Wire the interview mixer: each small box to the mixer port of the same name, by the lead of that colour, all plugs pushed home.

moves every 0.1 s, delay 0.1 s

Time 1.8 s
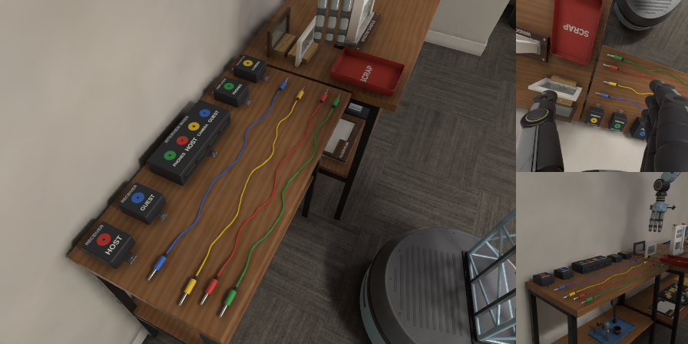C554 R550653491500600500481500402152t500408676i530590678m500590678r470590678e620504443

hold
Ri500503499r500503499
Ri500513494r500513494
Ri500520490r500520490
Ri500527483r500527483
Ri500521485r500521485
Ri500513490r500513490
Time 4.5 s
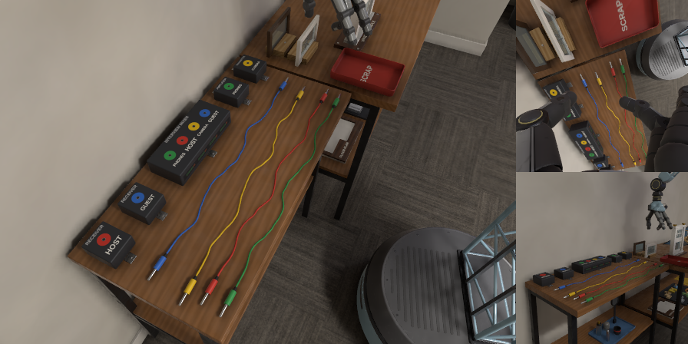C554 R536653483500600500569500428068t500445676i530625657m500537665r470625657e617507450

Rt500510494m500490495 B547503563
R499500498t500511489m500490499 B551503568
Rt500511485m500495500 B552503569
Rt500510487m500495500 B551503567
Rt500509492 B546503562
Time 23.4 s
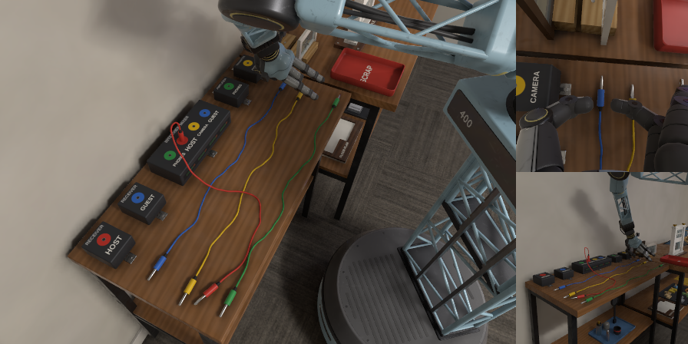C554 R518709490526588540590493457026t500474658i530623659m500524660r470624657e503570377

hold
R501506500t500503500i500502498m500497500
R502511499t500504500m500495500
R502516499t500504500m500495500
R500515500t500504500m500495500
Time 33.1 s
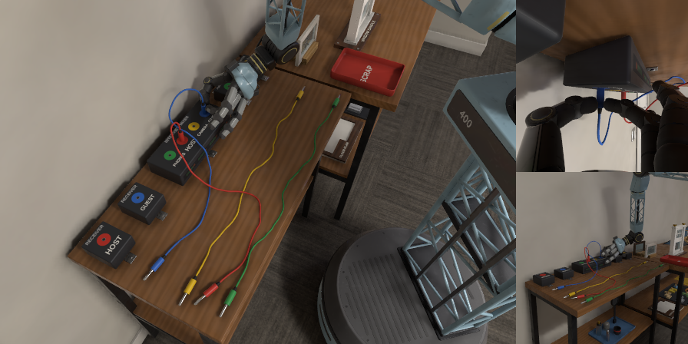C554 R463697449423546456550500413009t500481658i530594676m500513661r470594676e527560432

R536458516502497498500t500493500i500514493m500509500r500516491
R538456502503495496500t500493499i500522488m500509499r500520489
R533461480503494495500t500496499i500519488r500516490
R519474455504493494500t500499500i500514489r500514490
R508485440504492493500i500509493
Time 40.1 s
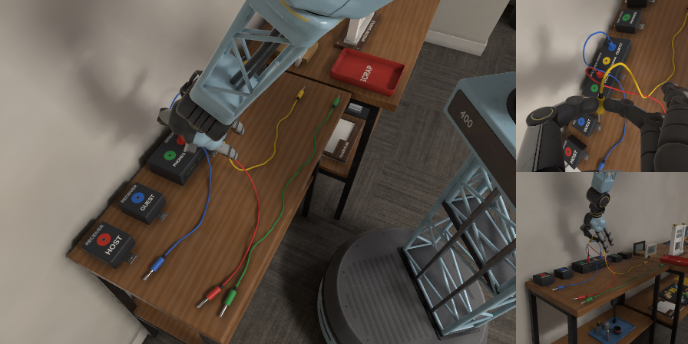C554 R463662402478573564595530498006t500483658i530606670m500512661r470606670e536517317

R493498554524502486500t500517489i500498501m500475483r500498501e471540500
R492502557524502486500e467549500
R489514557523501486500t500518488i500498501m500474482r500498501e462556511
R487528554522501487500e457560530
R486539543519500489500t500518487i500498501m500473480r500498501e461564531
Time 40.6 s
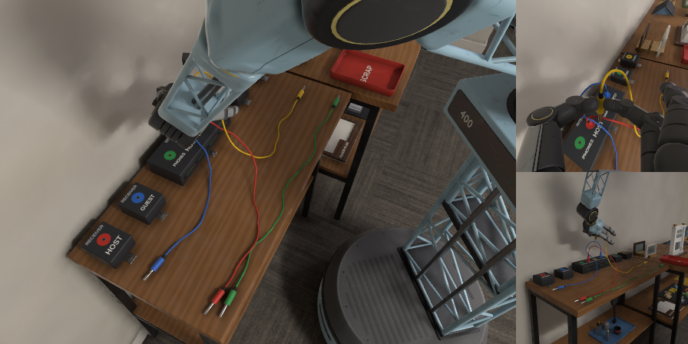C554 R459667427494549587600508503006t500483659i530604671m500512661r470604671e518540324

R487544530515500492500e469567518
R490539515509499496500t500519486i500498501m500471479r500498501
R492530507504499499500
R495517505t500521487i500498501m500469477r500498502
Rt500521486m500468476r500498502
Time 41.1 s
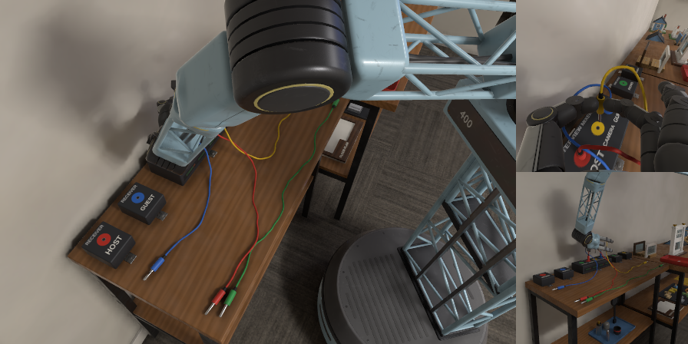C554 R454683437498537593600500503006t500483659i530602672m500512661r470602673e508563330

Ri500497502r500496502
R500500499t500519488i500494503m500472481r500495502
Rt500516490i500492504m500477485r500494503
Rt500514491m500480488r500494503
Rr500496502
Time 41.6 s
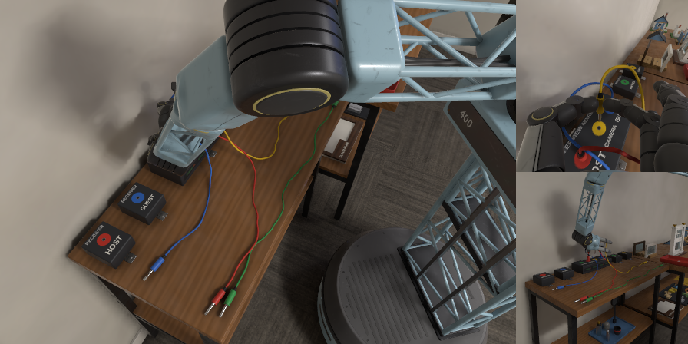C554 R454683437497537593600500503005t500482660i530594676m500511661r470595676e508563330

Ri500499500r500499500
hold
hold
R500508496506500501500i500502500
R500516493512500501500
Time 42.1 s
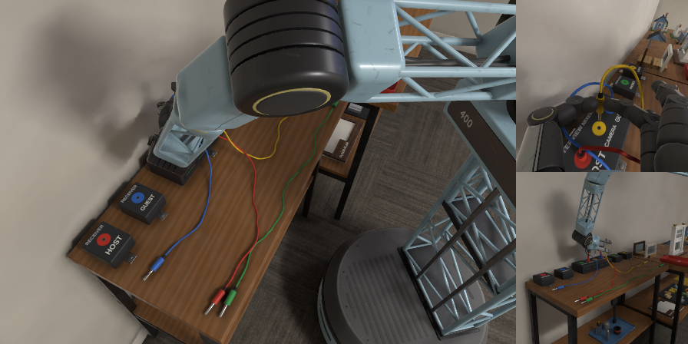C554 R454684436497534594600501503005t500482660i530593677m500511661r470594677e508566329

R500519493510500501500t500515491i500501500m500478486
R500513497i500499500
R500506501t500517489m500476484
R500504501t500514491m500480487
hold
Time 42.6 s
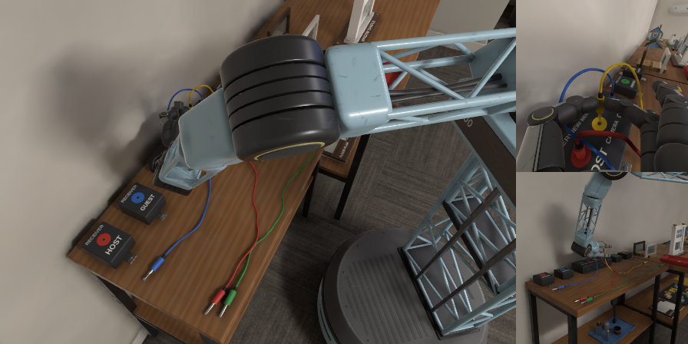C554 R454690435497526597600501503005t500482660i530594677m500511661r470594676e507577325

R500501500
Ri500501500
hold
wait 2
R501501500t500513492m500481489
R501503500t500511493m500484491
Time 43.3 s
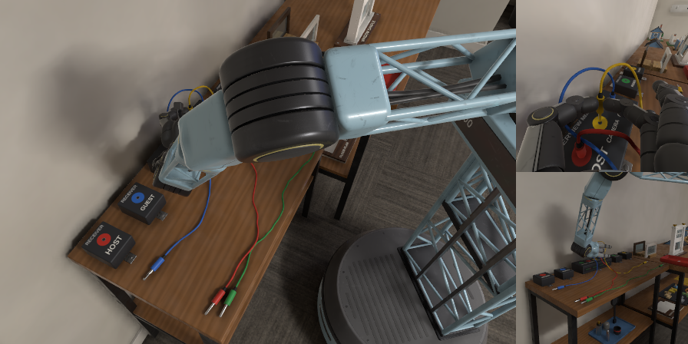C554 R454691435497526596600501503005t500482660i530595677m500511661r470594676e507578325

R501504500t500510494m500486492
R500503500t500509495m500487493
R500503500t500508495m500489493
R500503499m500489494
R501503497t500507496m500490495
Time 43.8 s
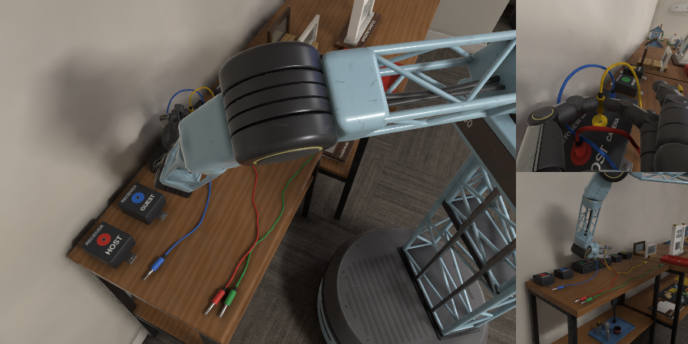C554 R454692435497526596600501503005t500482659i530595677m500511661r470594676e507579325

R500503496
R500503497m500491495
R500503499
R500502500
hold
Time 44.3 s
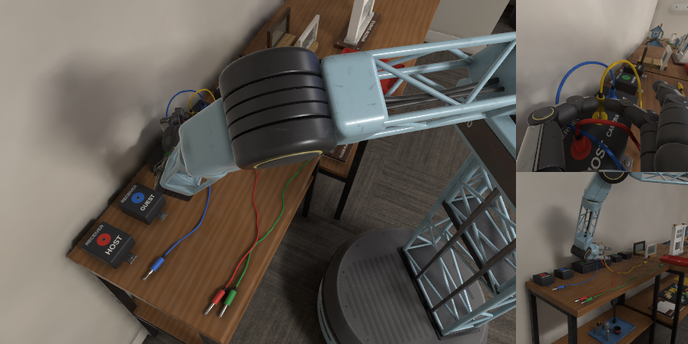C554 R454694434497526597600501503005t500483659i530595677m500511662r470594676e507580325

hold
R500503500
R500505500t500506497
R500506500r500501500
R500505499
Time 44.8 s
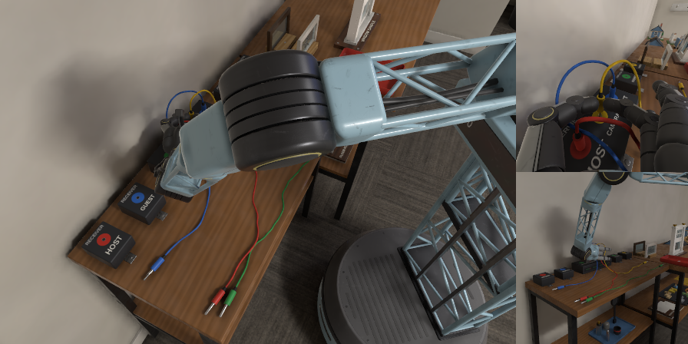C554 R454695434497526597600501503005t500483659i530595677m500511662r470594676e507582325

Rt500507496m500490494
hold
Rt500503498i500505497m500497499r500504498
R501500501t500502499i500508496r500507496
Ri500508496r500508496
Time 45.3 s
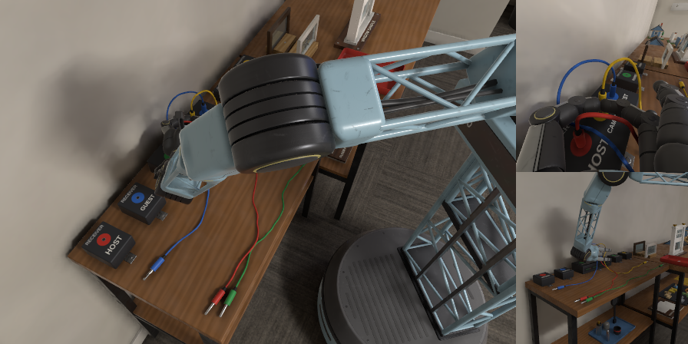C554 R454696433497526596600501503000t500486657i530599674m500506658r470598675e507582325

Rt500500499i500510494m500501500r500511494
R501499500t500496500i500516490m500508501r500516490
R500493499t500494501i500519487m500512502r500516489
R498486499t500494501i500516488m500511502r500515488
R498484504t500495501
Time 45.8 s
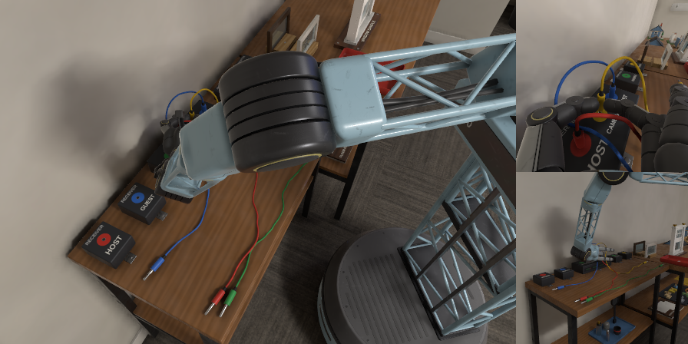C554 R454693433497526596600501503011t500481658i530621660m500516660r470619661e507580324

R499486509t500498500
R500492508i500501499
hold
Rr500501500
hold
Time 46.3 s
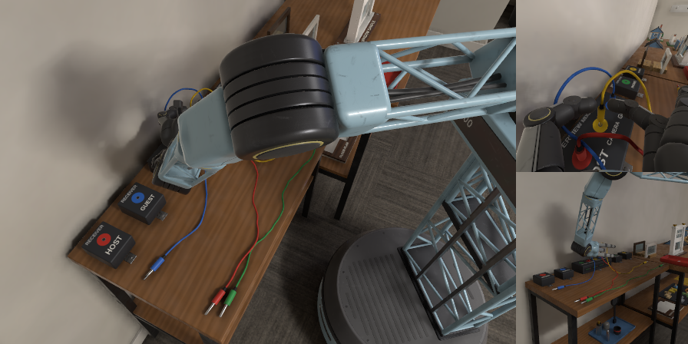C554 R454690435497526596600501503016t500479658i530624657m500518660r470625656e507577325

Rt500502500m500498500
R500498501t500505500m500495500
R500495501m500495500
Rt500504500m500495500
Rt500504500m500495500
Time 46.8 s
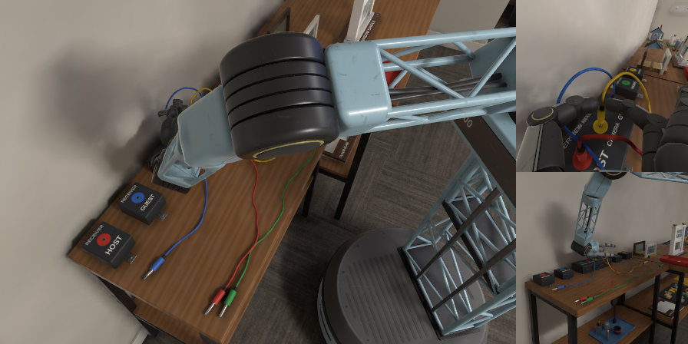C554 R454688436497526596600501503006t500484658i530625657m500513660r470625657e507576325

Rm500495500
R500502500t500504500m500495500
R500505500t500504500m500495500
R500509500t500504500m500495500
R500512500t500500499m500497499
